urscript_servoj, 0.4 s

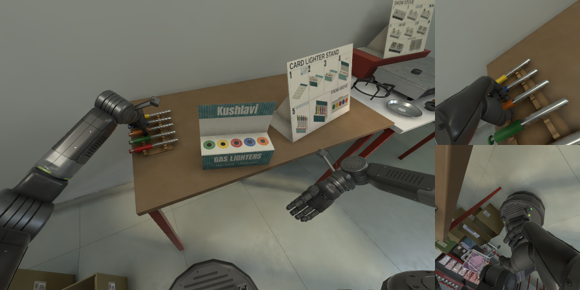R joints 36 86 -66 97 143 -73 53, 277 -314 -22, -29 95 8, 4 10 -99, 29, tips 15 25 125, 21 69 126, 4 69 125, -13 69 121, -27 72 109. L joints 69 24 -53 78 33 -76 51, 669 146 29, 4 -10 -99, -99 -15 -3, 5, tips 15 -32 124, 16 -61 124, 7 -44 70, -10 -40 62, -21 -40 56. Torso joints 208. Base. Camera 138 -20 490, 64 -16 -75, -21 -98 3
servoj([0.6255, 1.4958, -1.1440, 1.6857, 2.4887, -1.2696, 0.9333]) # right
rq_move(177) # right
set_thumb([0.015, 0.025, 0.125]) # right
set_index([0.021, 0.069, 0.126]) # right
set_middle([0.004, 0.069, 0.125]) # right
set_ring([-0.013, 0.069, 0.121]) # right
set_little([-0.027, 0.072, 0.109]) # right
servoj([1.1987, 0.4234, -0.9206, 1.3634, 0.5711, -1.3343, 0.8863]) # left
rq_move(241) # left
set_thumb([0.015, -0.032, 0.124]) # left
set_index([0.016, -0.061, 0.124]) # left
set_middle([0.007, -0.044, 0.070]) # left
set_ring([-0.010, -0.040, 0.062]) # left
set_little([-0.021, -0.040, 0.056]) # left
set_torso([0.208])
set_base([0.000, 0.000, 0.0000])

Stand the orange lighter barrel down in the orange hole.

servoj([0.6249, 1.4970, -1.1444, 1.6869, 2.4893, -1.2687, 0.9323]) # right
rq_move(176) # right
set_thumb([0.015, 0.024, 0.125]) # right
set_index([0.021, 0.070, 0.126]) # right
set_middle([0.004, 0.069, 0.126]) # right
servoj([1.2369, 0.4642, -0.9162, 1.5071, 0.5731, -1.4003, 0.8609]) # left
rq_move(255) # left
set_thumb([0.016, -0.044, 0.120]) # left
set_index([0.018, -0.051, 0.121]) # left
set_middle([0.007, -0.044, 0.065]) # left
set_ring([-0.010, -0.041, 0.058]) # left
set_little([-0.021, -0.040, 0.053]) # left
